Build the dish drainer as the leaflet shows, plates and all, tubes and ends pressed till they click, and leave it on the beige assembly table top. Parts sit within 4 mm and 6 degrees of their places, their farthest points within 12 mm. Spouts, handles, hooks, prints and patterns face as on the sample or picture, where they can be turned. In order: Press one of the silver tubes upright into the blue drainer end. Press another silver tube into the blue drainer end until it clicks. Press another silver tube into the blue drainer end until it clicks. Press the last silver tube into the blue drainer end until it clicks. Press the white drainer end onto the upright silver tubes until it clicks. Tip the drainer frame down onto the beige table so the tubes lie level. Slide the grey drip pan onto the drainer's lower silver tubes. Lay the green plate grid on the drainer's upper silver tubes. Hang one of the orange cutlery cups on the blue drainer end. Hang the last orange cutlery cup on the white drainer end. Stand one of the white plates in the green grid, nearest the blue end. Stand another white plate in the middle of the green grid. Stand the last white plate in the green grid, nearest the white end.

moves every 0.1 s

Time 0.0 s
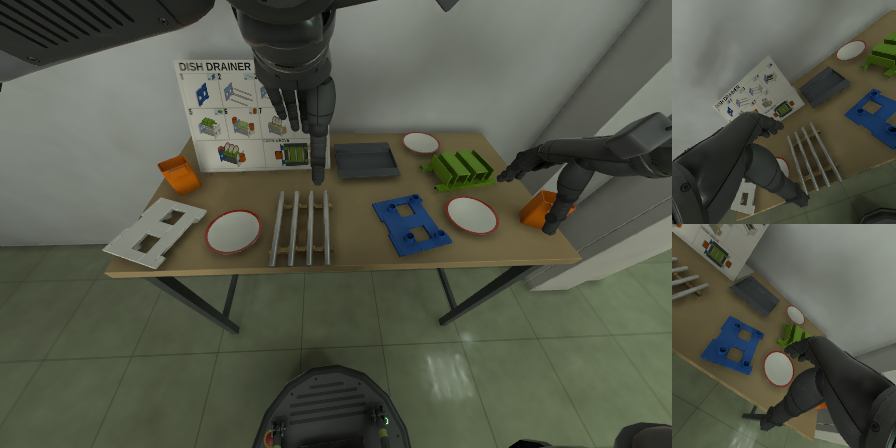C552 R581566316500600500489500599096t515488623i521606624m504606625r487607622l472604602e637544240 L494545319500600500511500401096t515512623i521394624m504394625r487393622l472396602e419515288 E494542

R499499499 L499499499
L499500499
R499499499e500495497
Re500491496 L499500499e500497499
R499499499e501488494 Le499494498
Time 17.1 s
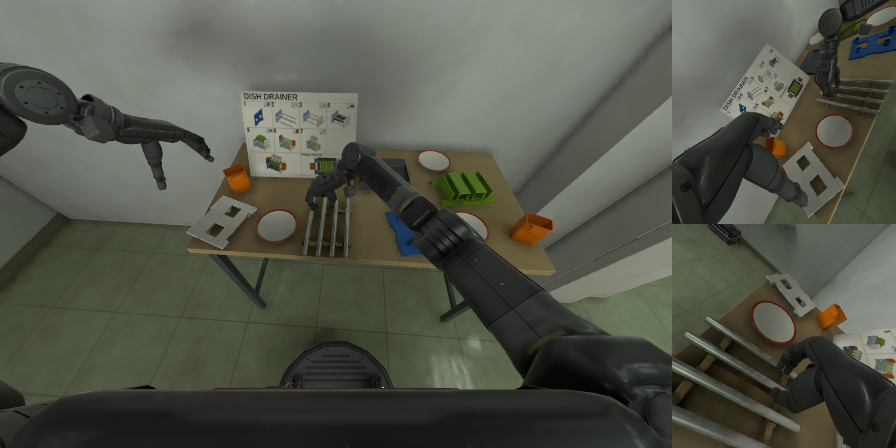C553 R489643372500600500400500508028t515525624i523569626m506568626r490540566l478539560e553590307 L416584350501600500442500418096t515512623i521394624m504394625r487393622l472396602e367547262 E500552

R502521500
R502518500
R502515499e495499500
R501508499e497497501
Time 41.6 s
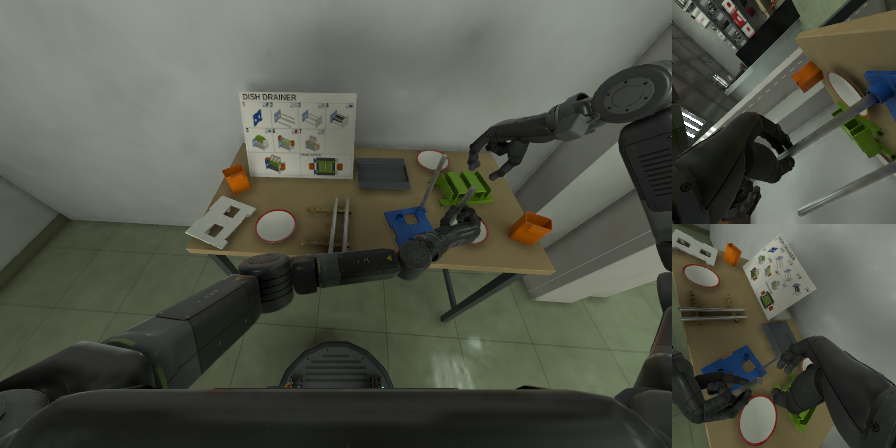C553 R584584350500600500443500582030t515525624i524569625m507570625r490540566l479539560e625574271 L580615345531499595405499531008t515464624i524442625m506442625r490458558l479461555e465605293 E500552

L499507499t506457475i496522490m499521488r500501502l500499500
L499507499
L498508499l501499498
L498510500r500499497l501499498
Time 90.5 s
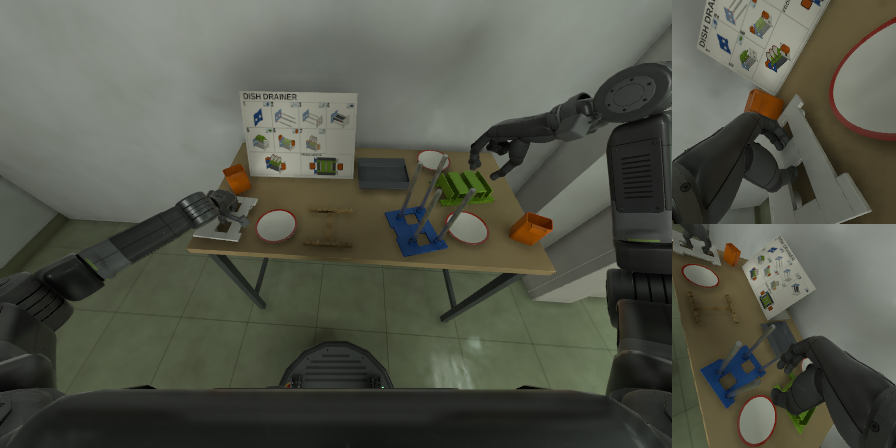C553 R585584350500600500443500582030t515524624i523569625m507569625r490540566l479539560e618584276 L409648368466593514485509402032t515478624i523429626m506431625r490457556l478458551e380587272 E500552

L501506499
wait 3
L499500499t501486497i499508498m500505498
L499501499t499500500i500501500m500501500
Lt500501500i500499500m500499500
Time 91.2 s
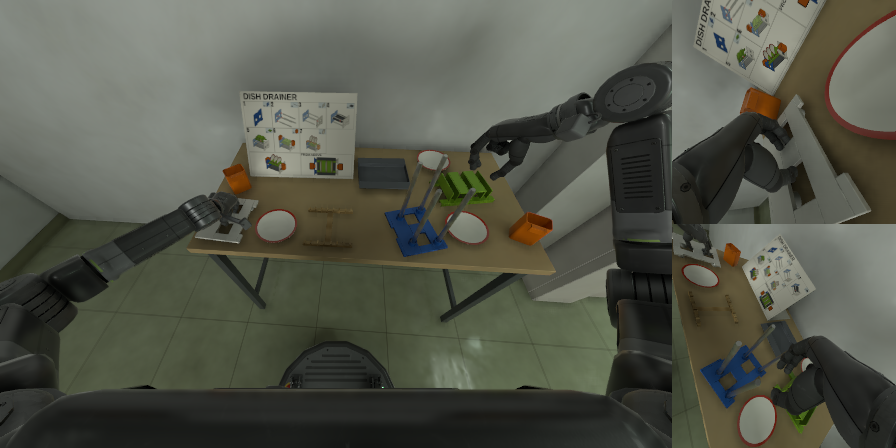C553 R585584350500600500443500582030t515524624i523569625m507569625r490540566l479539560e618584276 L409650368466593514484510402034t514479624i523428626m506431625r490457556l478458551e381588272 E500552

Lt500502500i500499500m500498500
Li500498500m500497500
Lt501502500i500498500m500496501
L499500499499500498500t501507500i500492500m500488501r500500503l501502502
L499500500497500495500t501508500i500491500m501484501r500501504l500501503
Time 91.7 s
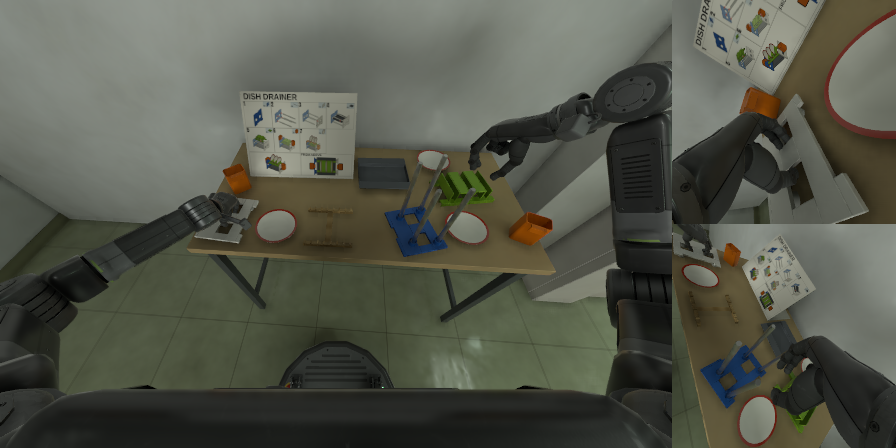C553 R585584350500600500443500582030t515524624i523569625m507569625r490540566l479539560e618584276 L409650368467593514484510402039t515481624i523425626m506429625r490457556l478458551e381587272 E500552

L497500501496500491500i500494500m501485500r500502507l501502505
L497499501495500488500t500503500m501496500l500501504
L496499500494500486500m500502500r500499503
L497498501495500486500m500504500r500500502l500500502
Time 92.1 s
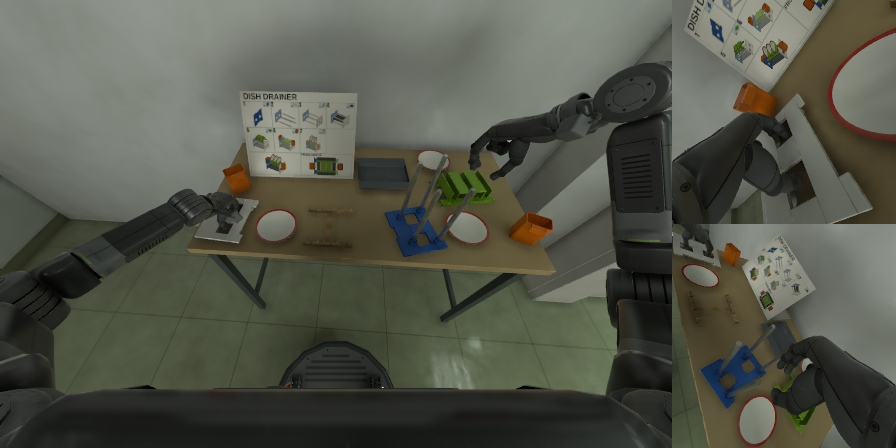C553 R585584350500600500443500582030t515524624i523569625m507569625r490540566l479539560e618584276 L409651368482598507485504401057t515489624i524418626m507415625r490459563l478460557e380585272 E500552

L496498501496500488500r500500502e497491502
L497499500496500490500r500501502l500500502
L498499500497500493500
L500500500498500495500l501500501
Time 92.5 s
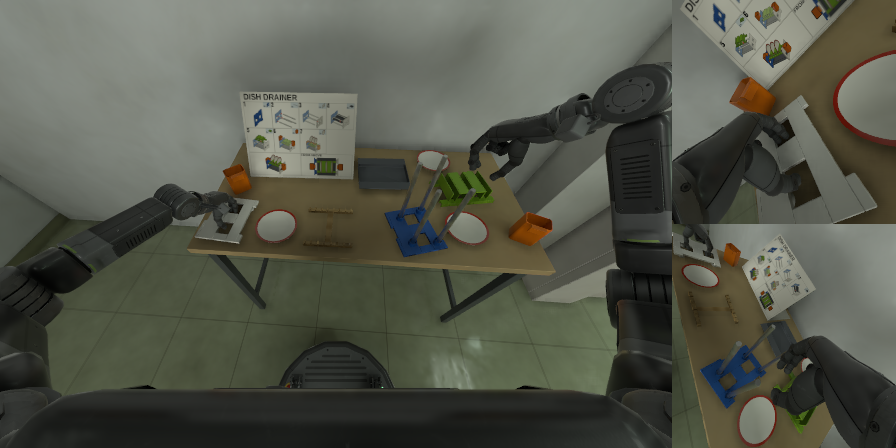C553 R585584350500600500443500582030t515524624i523569625m507569625r490540566l479539560e618585276 L408651368496600501486501401056t515489624i524418626m506417625r490459565l478461559e379583273 E500552

L500499500499500496500
L500499499499500497500
hold
hold
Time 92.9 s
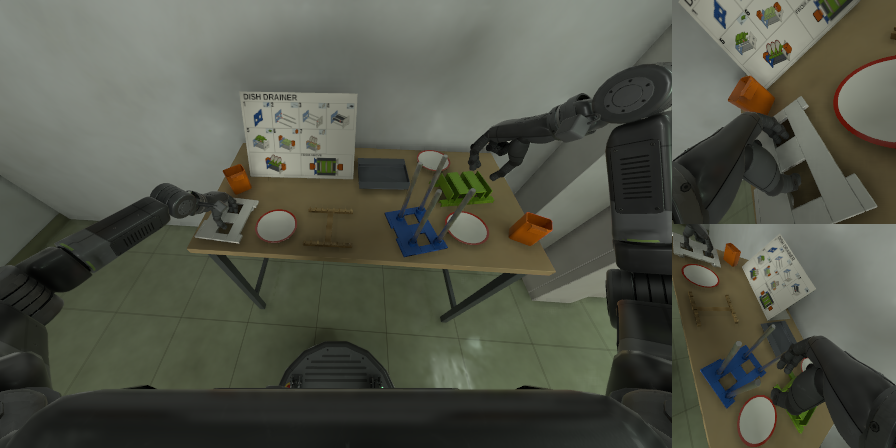C553 R585584350500600500443500582030t515524624i523569625m507569625r490540566l479539560e618585276 L408651369500600500486500401056t515489624i524418626m506417625r490460566l479460559e379583273 E500552

hold
L500499500500501500500t500495500i500504500m500505500
L500500500
L500500500501501500500t500495500i500505500m500505500
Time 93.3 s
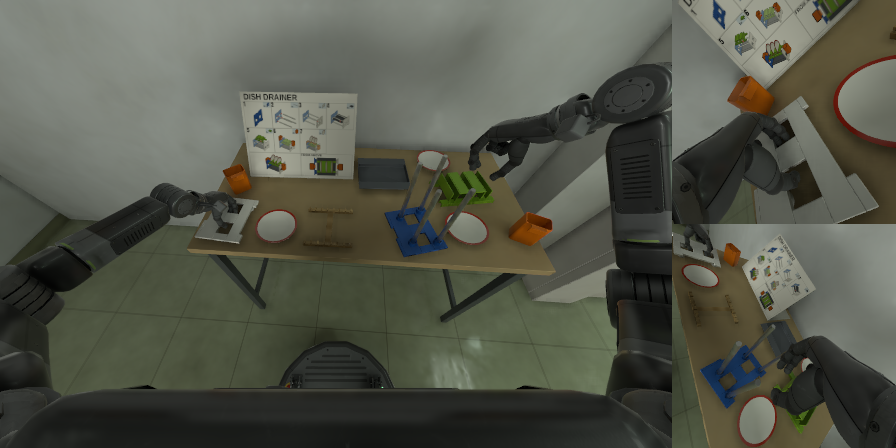C553 R585584350500600500443500582030t515524624i523569625m507569625r490540566l479539560e618584276 L408651369500600500485500401048t515485624i523421626m506422625r490460566l479460559e379583274 E500552

Lt500496500i500505500m500505500
Lt500496500i500506500m500505500
Lt500496500i500506499m500505500
Lt500496500i500506500m500505500
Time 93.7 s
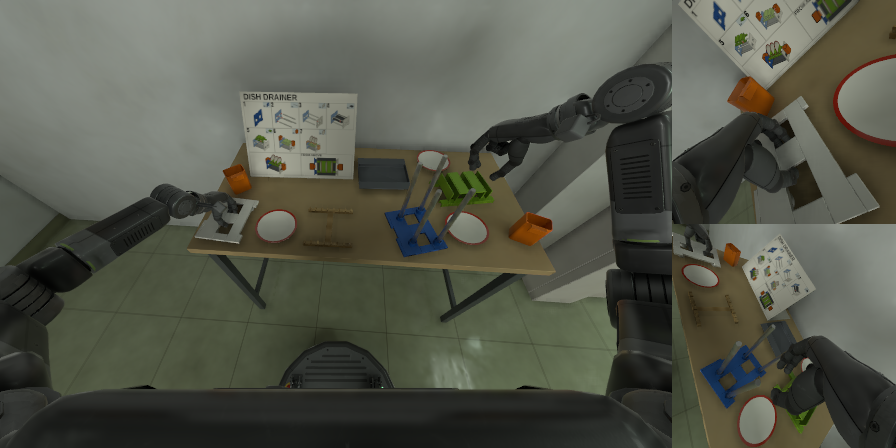C553 R585584350500600500443500582030t515524624i523569625m507569625r490540566l479539560e618584276 L408652369500600501485501401038t515481624i524428625m506427625r490460566l479460559e379583273 E500552

Lt500496500i500506500m500505500
Li500502499m500502499
Lt501485497i499506498m500506498r500500498l500500499
Lt502474493i499511497m499510496r500500497l500500497
L500498499t502471492i499513497m499512496
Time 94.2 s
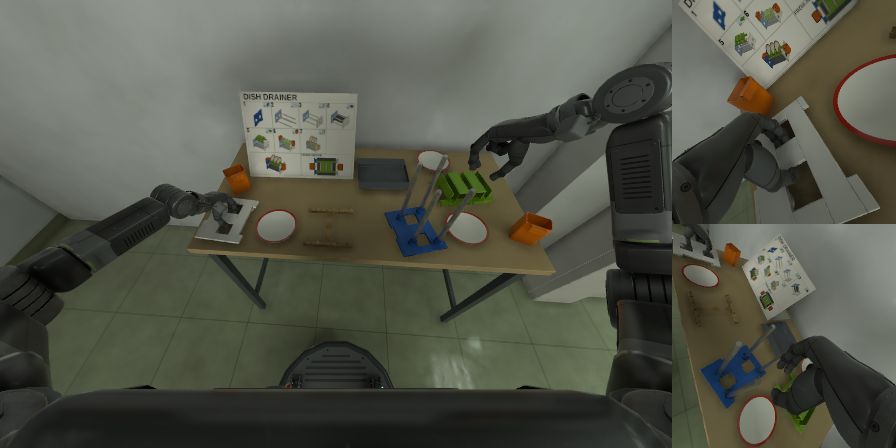C553 R585584350500600500443500582030t515524624i523569625m507569625r490540566l479539560e618584276 L408652369500600500485500401035t515479624i524429625m506429625r490460564l479460558e379583273 E500552

L500493499i498515496m499514495r500500497l501500498
L500487499t503472492m500515495r500500497l501499498
L500483499l501499498
L500483499m500514495r500500497l500500498
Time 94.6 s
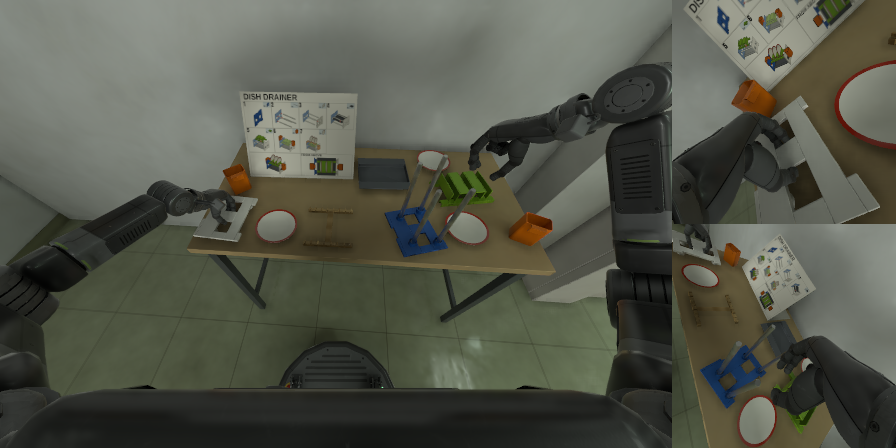C553 R585584350500600500443500582030t515524624i523569625m507569625r490540566l479539560e618584275 L408648369500600500485501401034t515479624i523430625m507430625r490460561l479460555e378581273 E500552

L500485499l500500498
L500489500t502471491r500499497l500500498
hold
Ll500499498
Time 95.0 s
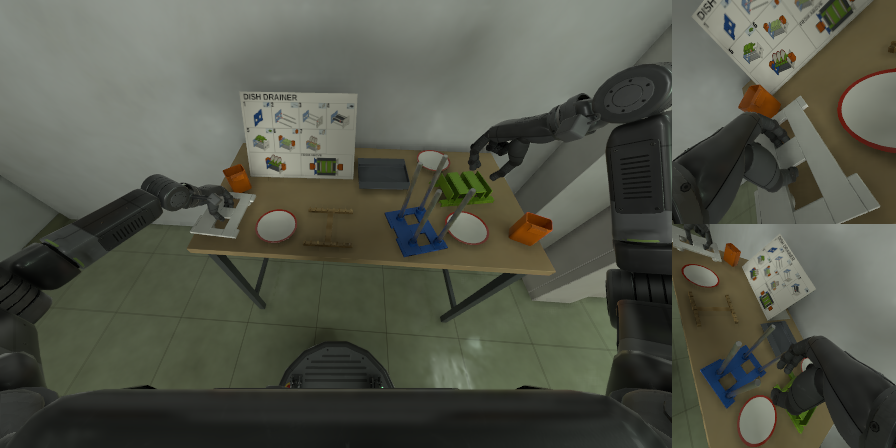C553 R585584350500600500443500582030t515524624i523569625m507569625r490540566l479539560e618584276 L408644369500600501485501401034t515479624i523430625m507430625r490459558l479460552e377580273 E500552

Lr499499499
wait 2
L500491499r500499499
L500481499
L500467499500498500500
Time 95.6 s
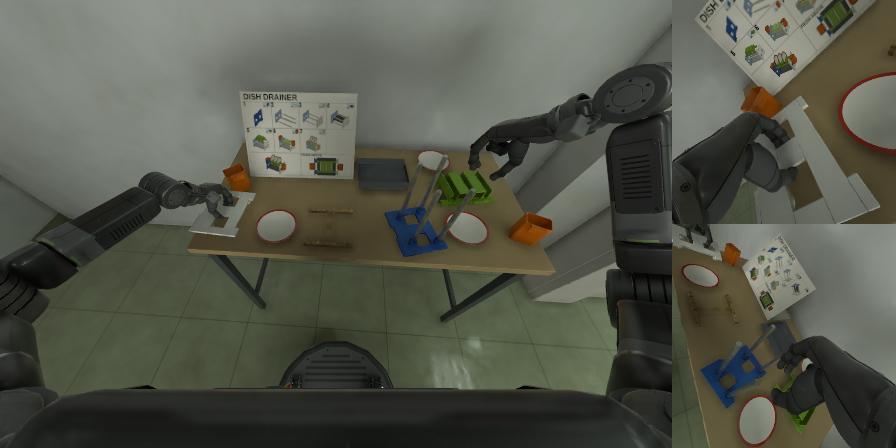C553 R585584350500600500443500582030t515524624i523569625m507569625r490540566l479539560e619584275 L408641369500600501485501401034t515479624i523430625m507430625r490458556l478459551e377579272 E500552

L500458499500497500500
L500450499500496500500
L500448499500496500500
L500446499499496500500e496481503
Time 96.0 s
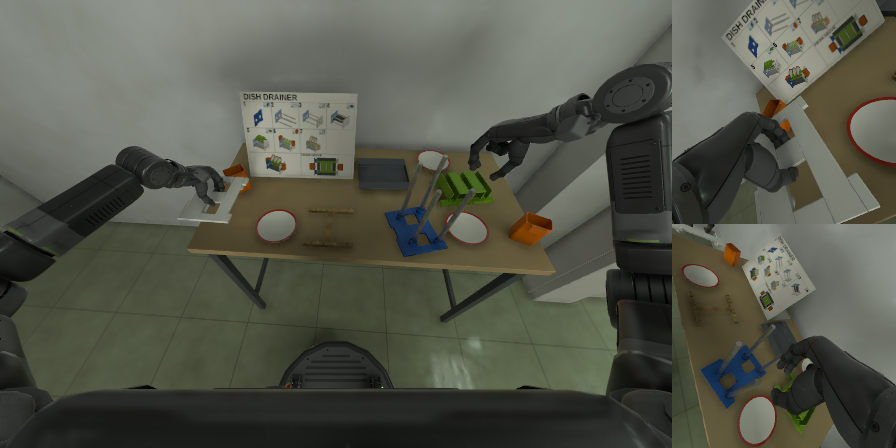C553 R585584350500600500443500582030t515524624i523569625m507569625r490540566l479539560e619584276 L408623369500600501490501401034t515479624i523430625m507430625r490457556l478459551e374573272 E500552

L500446499499496500500e497481505
L500445499500496500500e498482505
L500446499500496500500
L500449499500496500500
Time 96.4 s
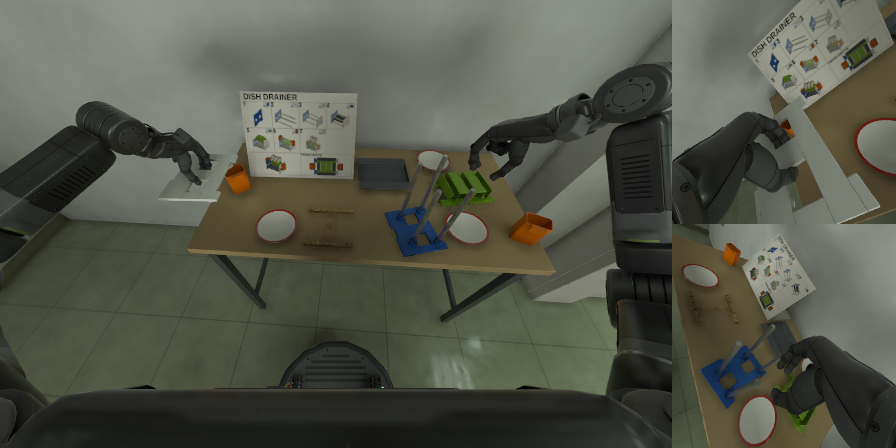C553 R585584350500600500443500582030t515524624i523569625m507569625r490540566l479539560e618584276 L408601369500600500495500400034t515479624i523430625m507430625r490457556l478459551e373566274 E500552

L501452499500496500500
L501458499500497500500
L500466499499498500500
L500474499499498500500
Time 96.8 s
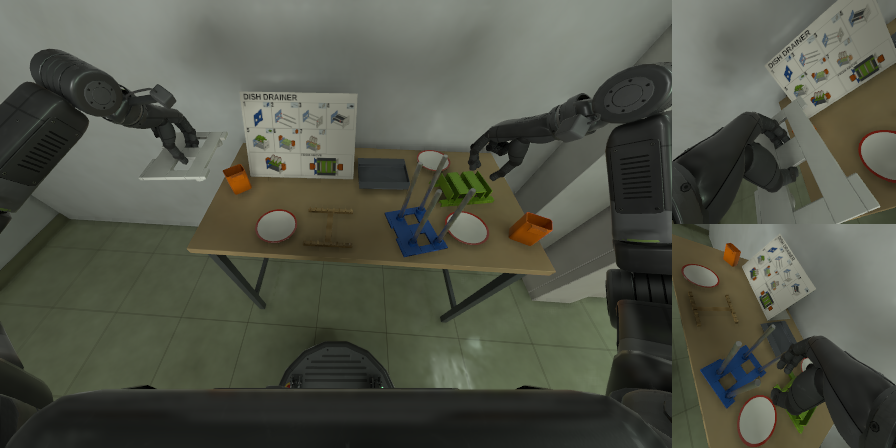C553 R585584350500600500443500582030t515524624i523569625m507569625r490540566l479539560e618584276 L408584369500600500500500400034t515479624i523430625m507430625r490457556l478459551e375561278 E500552

L500481499
L500486499
L500491499500499501500
hold
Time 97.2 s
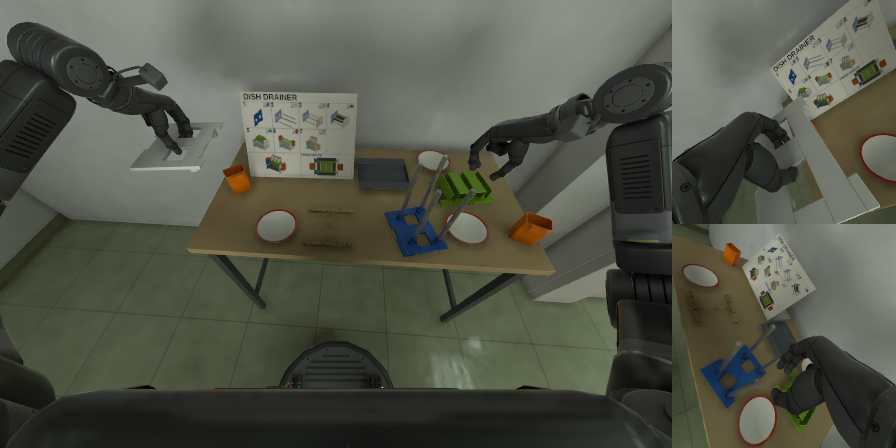C553 R585584350500600500443500582030t515524624i523569625m507569625r490540566l479539560e618585275 L408579369500600499502499400034t515479624i523430625m507430625r490457556l478459551e376559279 E500552

hold
hold
B500498500
B500494500
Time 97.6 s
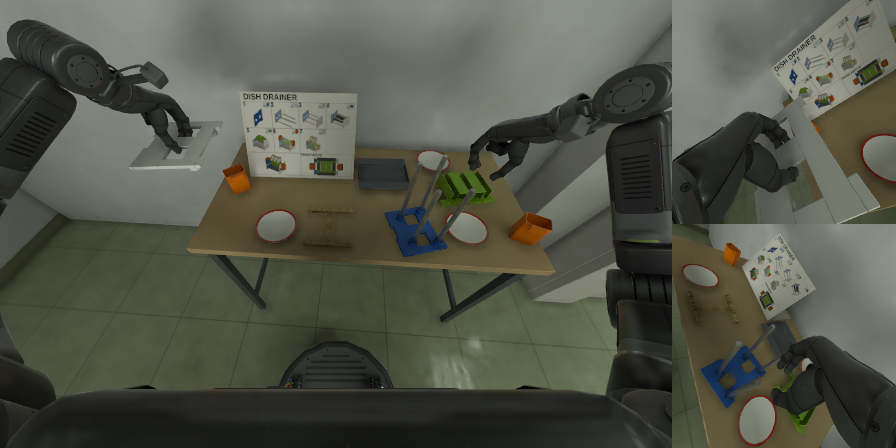C553 R585584350500600500443500582030t515524624i523569625m507569625r490540566l479539560e619584275 L408579369500600499502499400034t515479624i523430625m507430625r490457556l478459551e376559279 E500552

B500487499
B500480498
B499473498
B499466498
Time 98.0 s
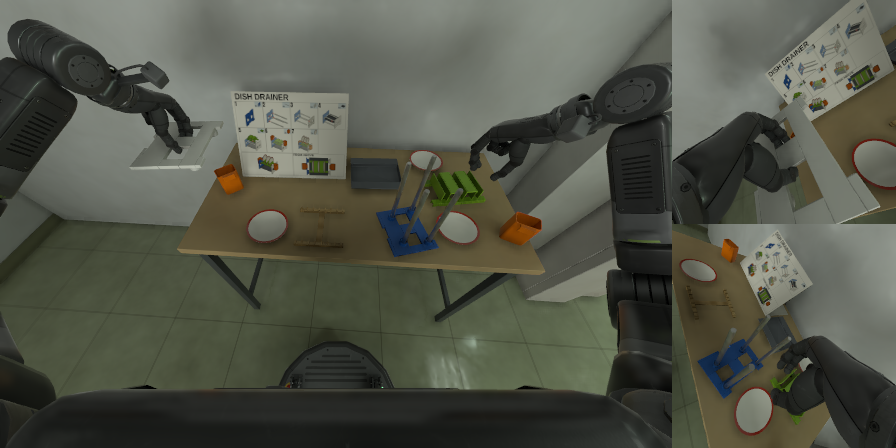C553 R585584350501600500443500582030t515524624i523569625m507569625r490540566l479539560e618584275 L409579369500600499502499400034t515479624i523430625m507430625r490457556l478459551e375559279 E500552

B499459498
B499454497
B499448496
R501499499 B499444496
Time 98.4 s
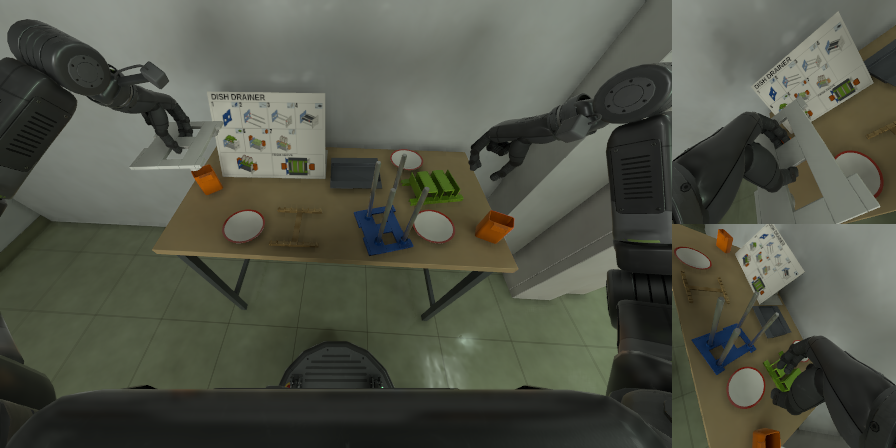C553 R585584350500600500443500582030t515524624i523569625m507569625r490540566l479539560e616584276 L408579369500600499502499400034t515479624i523430625m507430625r490457556l478459551e373559279 E500552

B498440496
B498435496
B498433495
B499430495
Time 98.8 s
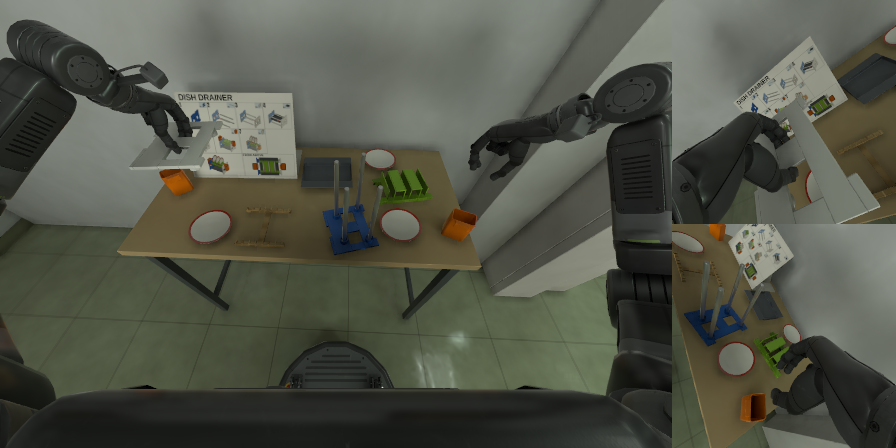C553 R585584350500600500443500582030t515524624i523569625m507569625r490540566l479539560e615584276 L408579369500600499502499400034t515479624i523430625m507430625r490457556l478459551e372559279 E500552

B498429495
B498428496
B498426495
B499427495
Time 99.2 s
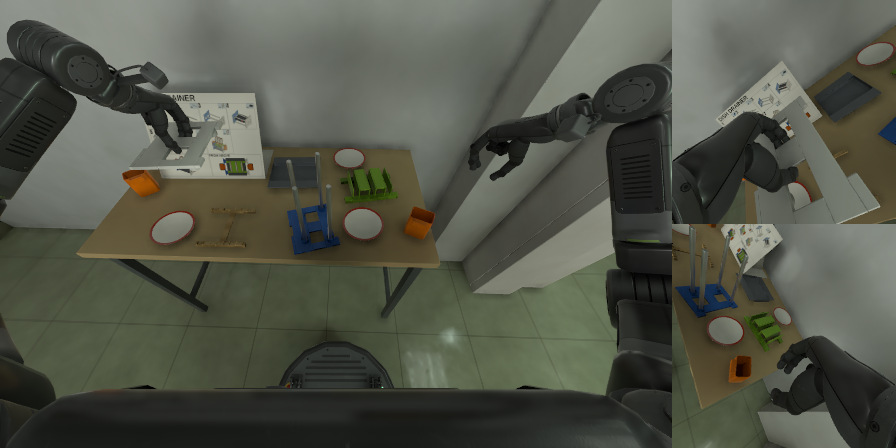C553 R585584350500600500443500582030t515524624i523569625m507569625r490540566l479539560e615584276 L408579369500600499502499400034t515479624i523430625m507430625r490457556l478459551e372559279 E500552

B499428495
L501498499 B498430495
B498432495
B498437496
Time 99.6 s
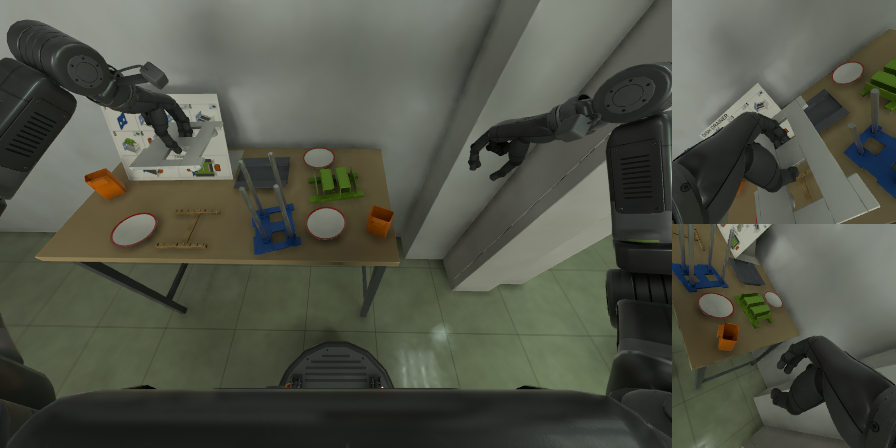C553 R584584350500600500443500582030t515524624i523569625m507569625r490540566l479539560e614584276 L408578369499600499502499400034t515479624i523430625m507430625r490457556l478459551e372559279 E500552

B499440496
B499445497
B499450497
B499455497
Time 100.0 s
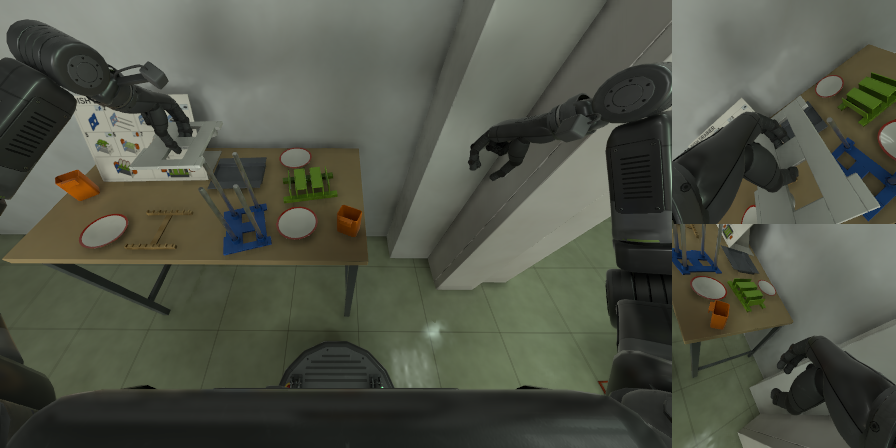C553 R584584350500600500443500582030t515524624i523569625m507569625r490540566l479539560e615584276 L408578369499600499502499400034t515479624i523430625m507430625r490457556l478459551e372559279 E500552

Lt501471491i500514497 B499461497
B499467498
B499474498
B500481499
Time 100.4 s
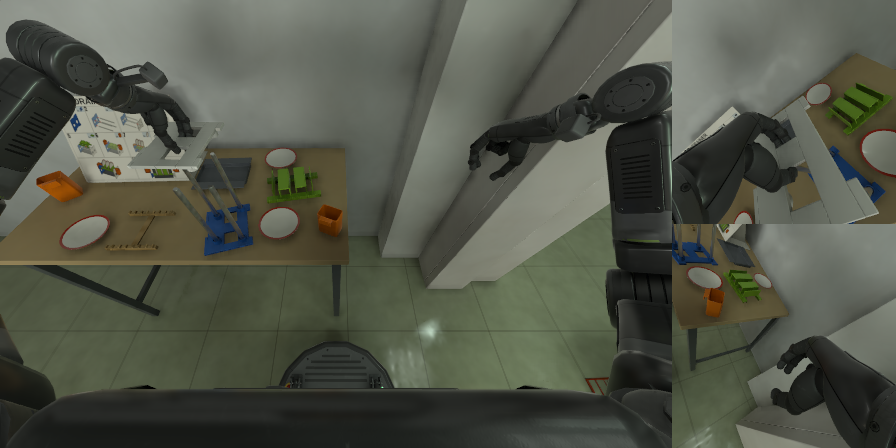C553 R584584350500600500443500582030t515524624i523569625m507569625r490540566l479539560e617584276 L408578369499600499502499400034t514479624i525430625m507429625r490457556l478459551e374559279 E500552

B500488499
hold
hold
hold
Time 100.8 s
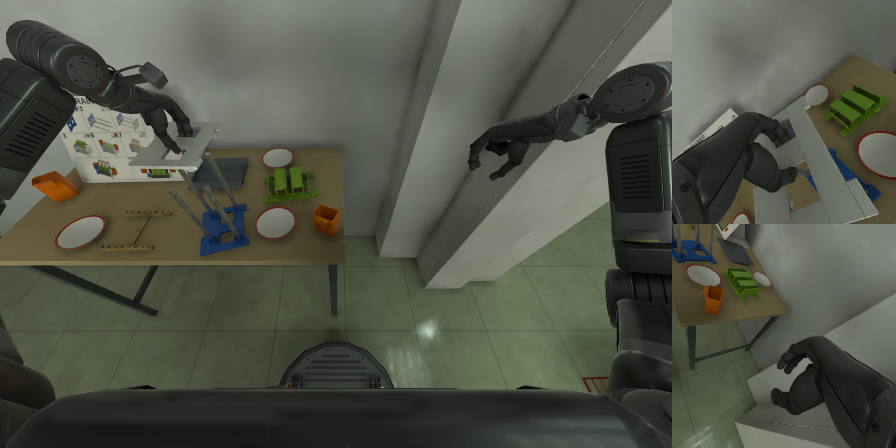C553 R584584350500600500443500582030t515524624i523569625m507569625r490540566l479539560e618584276 L408579369500600499502499400034t514479624i525430625m507429625r490457556l478459551e375559279 E500552

Lt504471491
hold
hold
L502498496501497500500
